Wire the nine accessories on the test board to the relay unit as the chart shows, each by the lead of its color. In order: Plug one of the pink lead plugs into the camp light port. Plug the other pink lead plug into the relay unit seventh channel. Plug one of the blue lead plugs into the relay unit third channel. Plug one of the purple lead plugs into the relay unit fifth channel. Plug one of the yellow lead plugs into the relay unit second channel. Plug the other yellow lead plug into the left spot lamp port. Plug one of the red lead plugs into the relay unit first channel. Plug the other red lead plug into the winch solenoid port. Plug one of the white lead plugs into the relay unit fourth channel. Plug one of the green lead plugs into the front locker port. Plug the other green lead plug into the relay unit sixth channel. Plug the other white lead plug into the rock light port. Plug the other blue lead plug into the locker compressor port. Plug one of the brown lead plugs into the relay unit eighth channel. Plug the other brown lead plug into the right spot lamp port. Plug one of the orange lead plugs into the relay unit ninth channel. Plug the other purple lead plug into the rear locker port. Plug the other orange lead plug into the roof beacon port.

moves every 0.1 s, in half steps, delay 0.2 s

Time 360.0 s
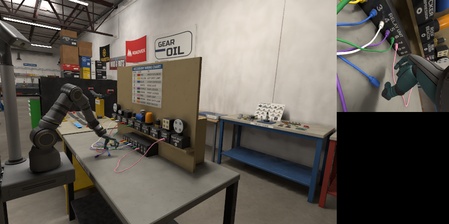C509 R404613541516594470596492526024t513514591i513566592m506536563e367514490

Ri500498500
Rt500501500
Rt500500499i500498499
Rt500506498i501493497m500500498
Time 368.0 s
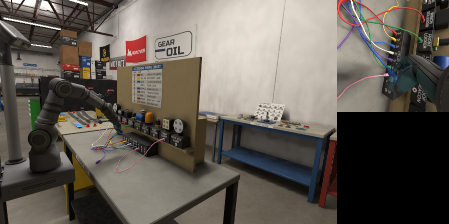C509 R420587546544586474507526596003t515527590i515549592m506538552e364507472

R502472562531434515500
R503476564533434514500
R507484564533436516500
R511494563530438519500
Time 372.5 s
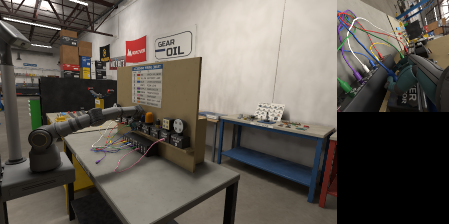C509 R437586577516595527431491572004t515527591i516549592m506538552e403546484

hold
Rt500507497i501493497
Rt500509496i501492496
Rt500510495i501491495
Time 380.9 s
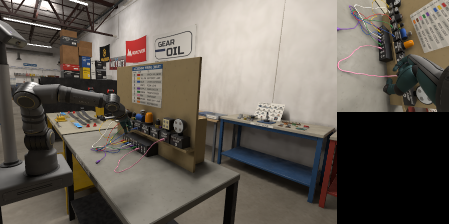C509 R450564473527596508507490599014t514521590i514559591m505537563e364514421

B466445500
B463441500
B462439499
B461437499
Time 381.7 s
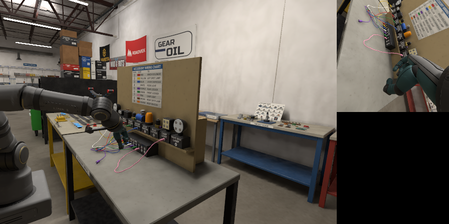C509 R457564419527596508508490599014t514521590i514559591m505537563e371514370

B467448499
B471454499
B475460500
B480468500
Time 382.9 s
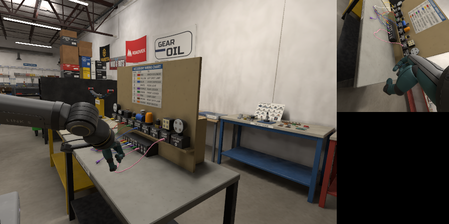C509 R463564378527596508507490599014t514521590i514559591m505537563e377514324

B501478515
B501474518
B500469520
B500465523
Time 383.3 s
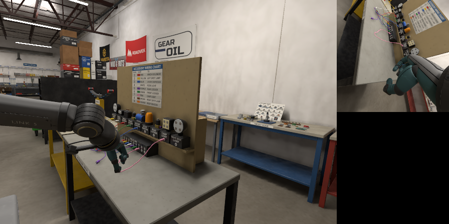C509 R467564376527596509504490599014t514521590i514559591m505537563e383514320

B501462526
B501459528
B501455531
B501451533
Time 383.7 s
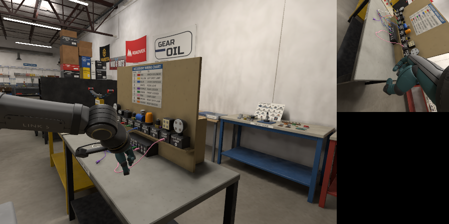C509 R474564373526596511497490599014t514521590i514559591m505537563e393514312

B502448535
B502445537
B502441540
B502438542
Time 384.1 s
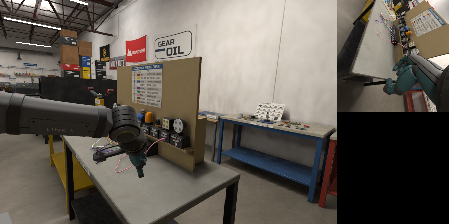C509 R485564370525596513488490599014t514521590i514559591m505537563e409514302

B503436543
B503434545
B503431547
B503428548
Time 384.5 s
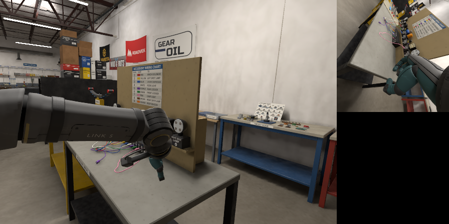C509 R498564368524596516476490597014t514521590i514559591m505537563e430514292

B503426550
B504425551
B504423552
B504422553
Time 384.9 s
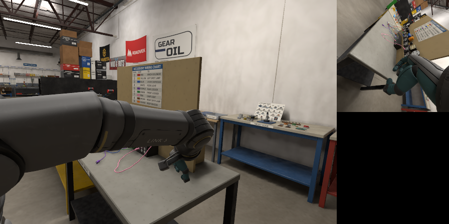C509 R514564367521596519463490592014t514521590i514559591m505537563e456514282

B504420554
B504419555
B504418555
B504418555
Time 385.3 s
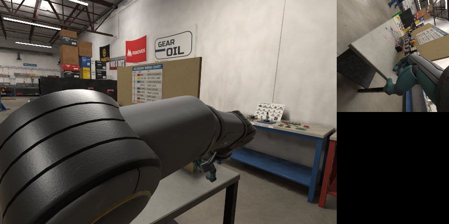C509 R531564368518596522450490586014t514521590i514559591m505537563e486514277

B504418556
B504418556
B504418556
B504418556
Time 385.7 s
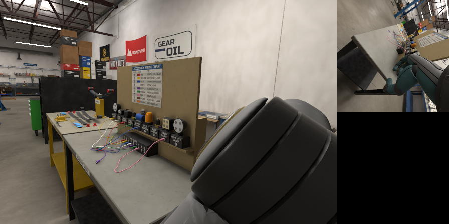C509 R548564373515596524437490577014t514521590i514559591m505537563e519514275

B504418555
B504418555
B504419554
B504421554
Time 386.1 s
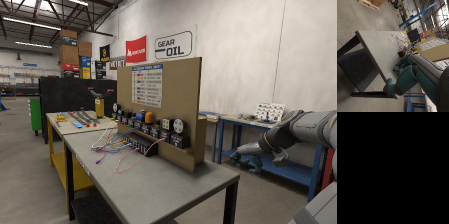C509 R567564381510596527425490565014t514521590i514559591m505537563e558514280

B504423553
B504424552
B503425550
B503427549
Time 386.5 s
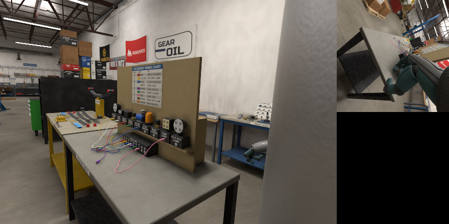C509 R579564389507596528417490555014t514521590i514559591m505537563e581514287

B503430548
B503432546
B503434544
B502437542
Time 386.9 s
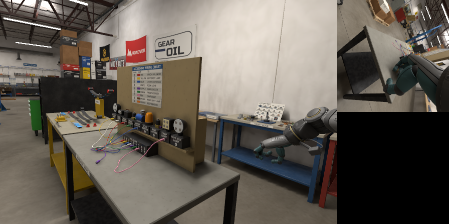C509 R592564399503596528410490543014t514521590i514559591m505537563e607514298

B502440541
B502443539
B502445537
B502449534
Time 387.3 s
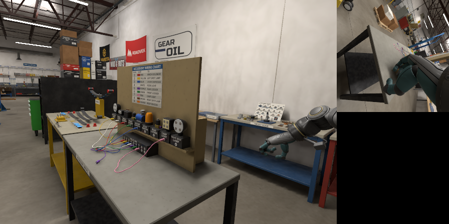C509 R601564409499596528406490532014t514521590i514559591m505537563e629514311

B501453532
B501456530
B501459528
B501463525
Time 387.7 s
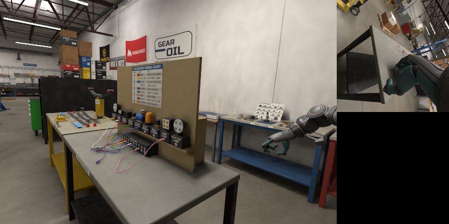C509 R608564418497596528403490523014t514521590i514558591m505537563e645514323

B501468522
B501472519
B501475516
B500479514
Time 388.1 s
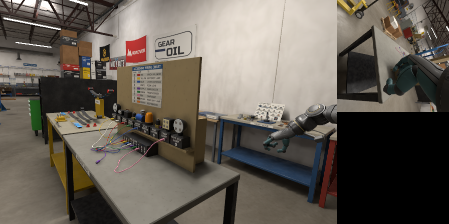C509 R612564425495596528402490516014t514521590i514559591m505537563e656514333

B500483511
B500488508
B500492505
B500496503
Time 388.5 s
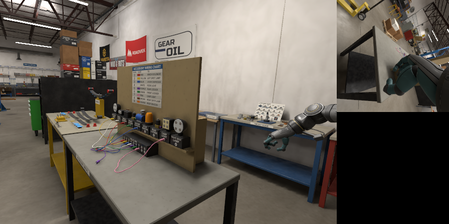C509 R614564428494596528401490513014t514521590i514558591m505537563e662514339

B500498502
B500496503
B500492506
B500487509
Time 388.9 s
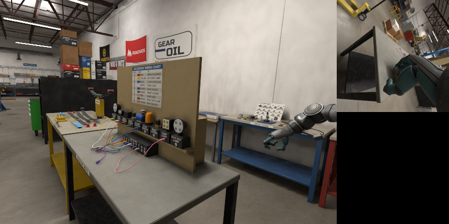C509 R614564429493596528401490512014t514521590i514559591m505537563e664514341

B500483512
B500478515
B500474518
B501470521
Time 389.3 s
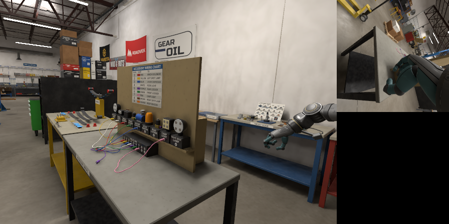C509 R615564432493596527401490509014t514521590i514559591m505537563e667514344

B501467523
B501463526
B501459529
B501455532
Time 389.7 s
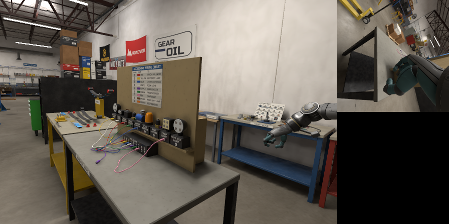C509 R618564438491596527401490503014t514521590i514559591m505537563e674514353

B501452534
B502448536
B502445538
B502442540
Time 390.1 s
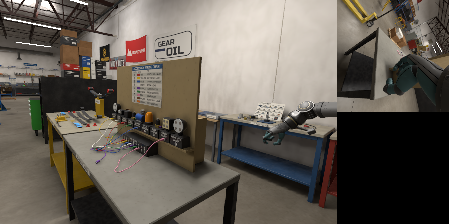C509 R621564447489596526401490494014t514521590i514559591m505537563e684514367

B502439543
B503436545
B503434547
B503431548
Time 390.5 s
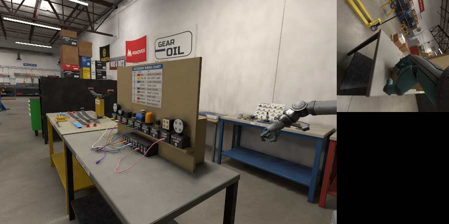C509 R624564461485596524402490481014t514521590i514559591m505537563e698514392

B503429549
B503427551
B504425553
B504423554
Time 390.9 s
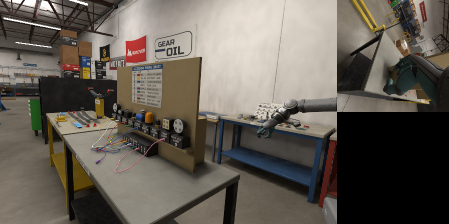C509 R625564474483596522405490470014t514521590i514558591m505537563e705514411

B504422555
B504421556
B504419556
B504418557
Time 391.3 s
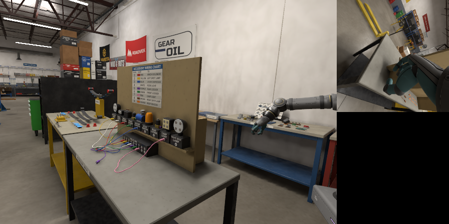C509 R624564490479596520411490456014t514521590i514559591m505537563e713514440

B504418557
B504418558
B504417558
B505417558
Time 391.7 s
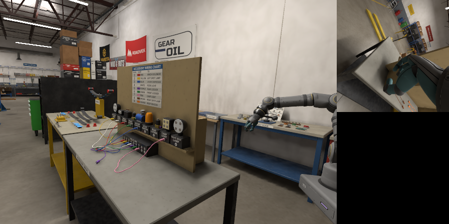C509 R621564508477596516419490442014t514521590i514559591m505537563e716514472

B505417558
B504418558
B504419557
B504420556
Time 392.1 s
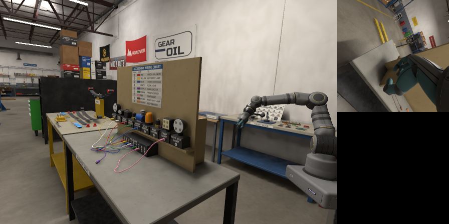C509 R614564524474596512430490430014t514521590i514559591m505537563e714514504

B504421555
B504422555
B504423554
B504425553
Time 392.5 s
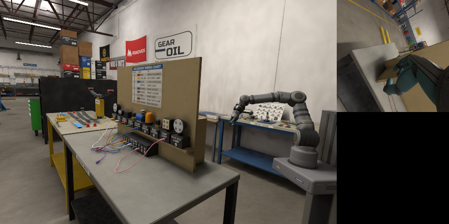C509 R604564540473596507443490418014t514521590i514559591m505537563e705514542

B503427551
B503429549
B503431548
B503434546
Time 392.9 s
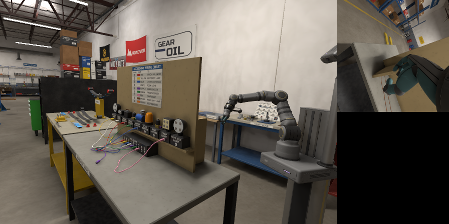C509 R595564551472596504454490412014t514521590i514559591m505537563e697514563

B503437545
B502439543
B502442541
B502445538
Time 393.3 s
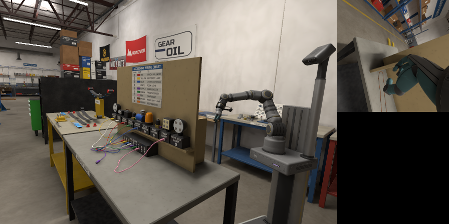C509 R585564561472596500466490407014t514521590i514559591m505537563e684514586

B502449535
B501452533
B501456531
B501459529
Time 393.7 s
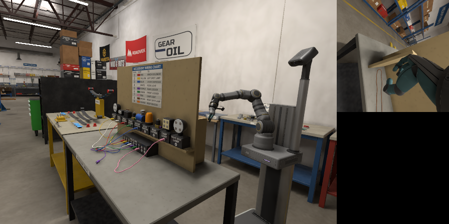C509 R576564568472596497476490404014t514521590i514559591m505537563e671514603

B501463526
B501467523
B501471520
B500475518
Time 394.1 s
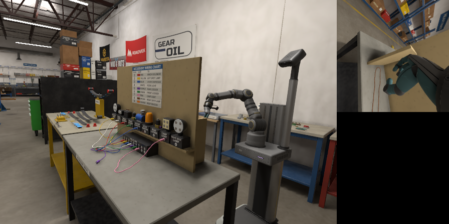C509 R568564573472596495484490402014t514521590i514559591m505537563e658514618

B500479515
B500483512
B500487509
B500491506
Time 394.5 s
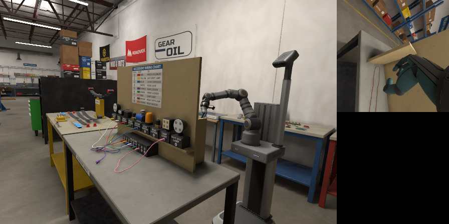C509 R564564575472596494488490401014t514521590i514559591m505537563e653514623

hold
B500496501
B500491500
B500481500
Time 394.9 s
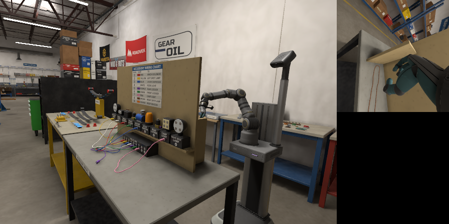C509 R562564575473596493489490401014t514521590i514559591m505537563e650514626

B500471499
B500461499
B500453500
B500445500
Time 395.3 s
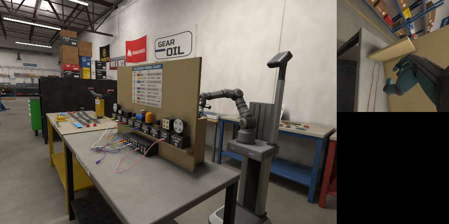C509 R557564582472596493489490401014t514521590i514559591m505537563e646514631

B500439499
B500433499
B500429499
B500426500
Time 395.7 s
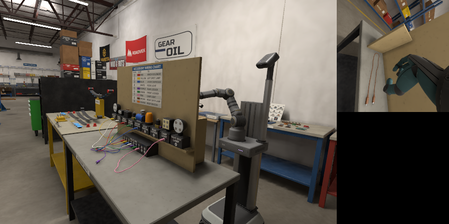C509 R544564600472596493489490401014t514521590i514559591m505537563e633514647

B500425499
B500424499
B500425499
B500427500
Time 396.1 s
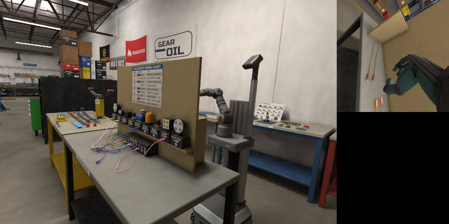C509 R525564623472596493489490401014t514521590i514559591m505537563e615514670

B500431500
B500436499
B500442499
B500449499
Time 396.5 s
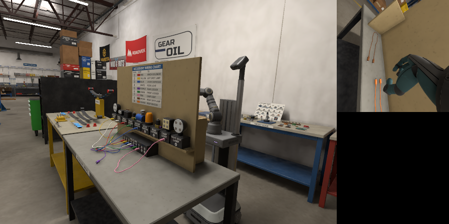C509 R507564647473596493489490401014t514521590i514559591m505537563e597514694

B500457500
B500466500
B500475500
B500485500
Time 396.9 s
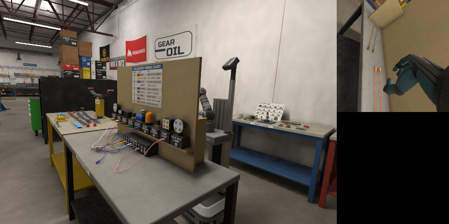C509 R495564663473596493489490401014t514521590i514559591m505537563e585514711

hold
hold
hold
hold
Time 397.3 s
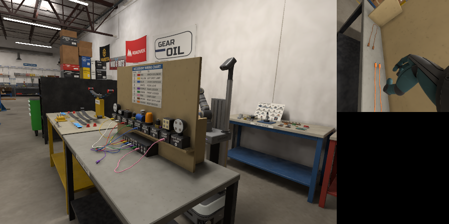C509 R492564667473596493489490401014t514521590i514559591m505537563e580514716

hold
Re502496493
Re504482470
Re508470444
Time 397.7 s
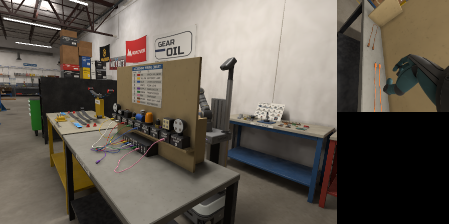C509 R492564666472596493489490401014t514521590i514559591m505537563e580514716

Re508462423
Re506462414
Re503468412
Re501474419
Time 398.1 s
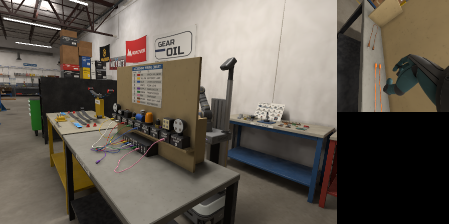C509 R493564666473596493489490401014t514521590i514558591m505537563e581511710

Re499482428
Re499488440
Re499492451
hold
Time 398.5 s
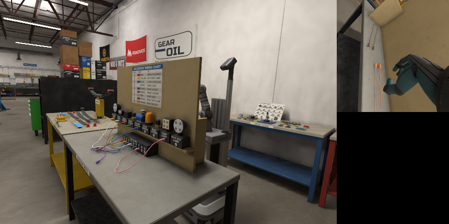C509 R492564666473596493489490401014t514521590i514558591m505537563e582506698

Re499496473
hold
hold
hold
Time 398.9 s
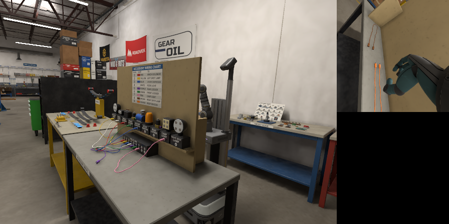C509 R492564666472596493489490401014t514521590i514558591m505537563e582505691

hold
hold
hold
R490494472502512501500
R480488439503522503500
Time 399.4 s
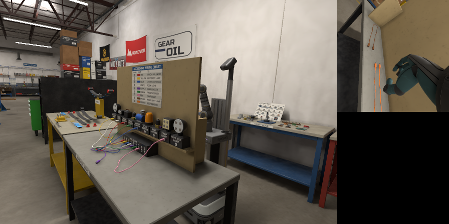C509 R492564666472596493489490401014t514521590i514558591m505537563e582505691

R470484403505536505500
R465484379505546505500
R472492363507552504500
R482502356508554506500
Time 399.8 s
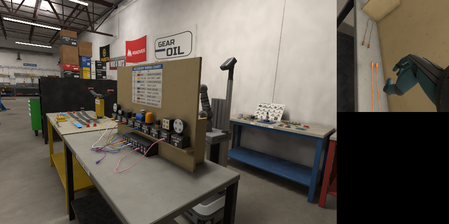C509 R489562656471596500475492404014t514521590i514558591m505537563e583505687

R502520354508554506500
R522534359508552506500
R547546367506550507500
R564556377506550507500
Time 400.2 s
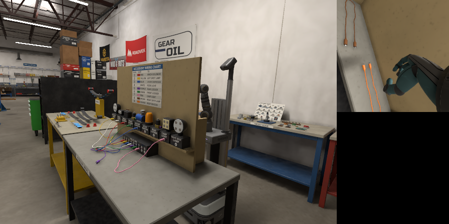C509 R488564638471595512452496412014t514521590i514558591m505537563e584504684

R571568388506548507500
R572580396506548507500
R562594405506546507500
R551604412506544507500
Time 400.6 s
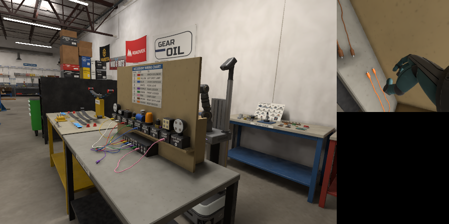C509 R498573621474594523432499427014t514521590i514558591m505537563e584504679

R542612418505542505500
R536618424505538505500
R529624436505534503500e415564421
R524626450503526503500
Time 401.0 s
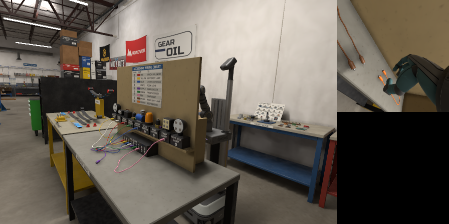C509 R506588609479592532417500444014t514521590i514558591m505537563e574508672

R516614469502518501500
R510596483
R504564493
hold
